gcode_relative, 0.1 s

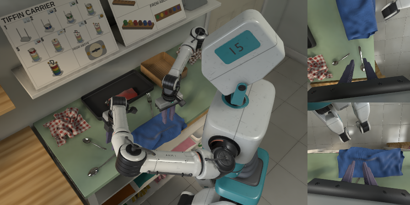R 353 -46 870, 0 0 -100, 55 84 0, 30. L 524 218 892, 15 17 -97, -91 41 -7, 36. Base. Camera 51 764 1942, 29 -61 -74, -90 -43 0

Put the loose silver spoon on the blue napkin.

T2 G91 G1 X-0.6 Y-1.6 Z-2.2 A0.7 B-0.2 C0.0 S35.6
